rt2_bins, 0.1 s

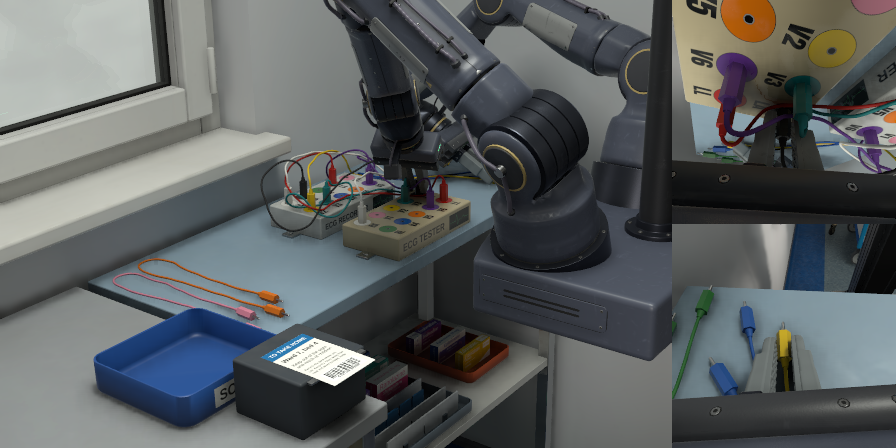R 426 -297 16, -82 -14 -56, -18 98 0, 13. L 436 -73 63, 18 -53 -83, 95 30 1, 13. Base. Camera -616 1417 707, 59 -72 -36, -78 -63 -3

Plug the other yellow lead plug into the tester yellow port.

0 128 128 128 128 128 128 254 128 128 129 128 128 128 197 128 128 128
